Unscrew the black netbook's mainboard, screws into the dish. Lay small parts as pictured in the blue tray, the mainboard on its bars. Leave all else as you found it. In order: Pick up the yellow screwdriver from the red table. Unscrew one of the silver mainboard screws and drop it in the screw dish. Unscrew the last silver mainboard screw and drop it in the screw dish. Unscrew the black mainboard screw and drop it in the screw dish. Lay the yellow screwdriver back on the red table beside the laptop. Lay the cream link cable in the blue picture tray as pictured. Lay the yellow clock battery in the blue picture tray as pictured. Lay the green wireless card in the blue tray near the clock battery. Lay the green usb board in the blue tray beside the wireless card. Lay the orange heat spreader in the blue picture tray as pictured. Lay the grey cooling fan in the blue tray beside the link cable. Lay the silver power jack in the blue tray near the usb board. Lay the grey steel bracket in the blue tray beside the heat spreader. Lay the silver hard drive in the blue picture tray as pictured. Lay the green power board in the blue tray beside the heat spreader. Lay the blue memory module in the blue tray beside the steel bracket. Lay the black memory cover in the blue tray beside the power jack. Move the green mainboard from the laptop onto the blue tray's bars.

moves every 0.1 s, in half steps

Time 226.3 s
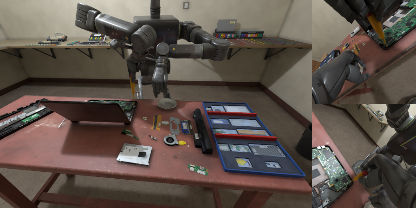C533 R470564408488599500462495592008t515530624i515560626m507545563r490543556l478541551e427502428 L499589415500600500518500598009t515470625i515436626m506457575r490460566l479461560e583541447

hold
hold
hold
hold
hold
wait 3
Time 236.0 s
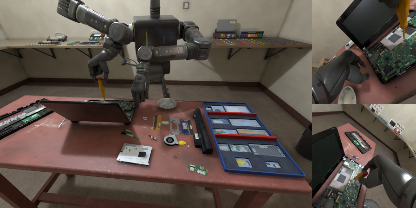C533 R437561395493599492401494511008t515530624i516560626m507545563r490543556l478541551e406490440 L477589394500600500519500598009t515470625i515436626m506457575r490460566l479461560e558538442

R501496501
hold
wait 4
R503496503 L503496503
R506496503
hold
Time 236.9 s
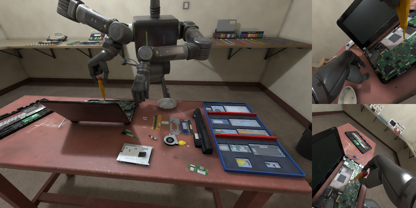C533 R437561395493599492401494510008t515530624i516560626m507545563r490543556l478541551e406490440 L478589394500600500519500598009t515470625i515436626m506457575r490460566l479461560e559538442

hold
hold
R500502503499500499500
R500508503497500497500
R500512503496500498500
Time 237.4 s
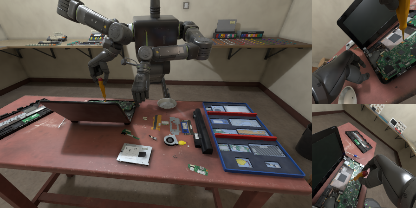C533 R437562395495599491401495510008t515530624i516560626m507545563r490543556l478541551e406491440 L478589394500600500519500598009t515470625i515436626m506457575r490460566l479461560e559538442

R501510504496500498500
R501506504
hold
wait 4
Rt502510497i501491497
hold
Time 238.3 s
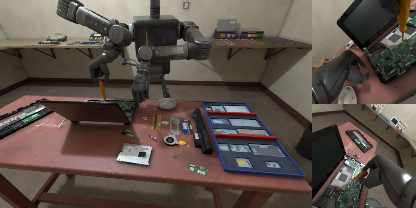C533 R437564395495599490401496510008t515530624i515560626m507545563r490543556l478541551e405492440 L478589394500600500519500598009t515470625i515436626m506457575r490460566l479461560e559538442

hold
hold
R500498503
R500502503
R500506503
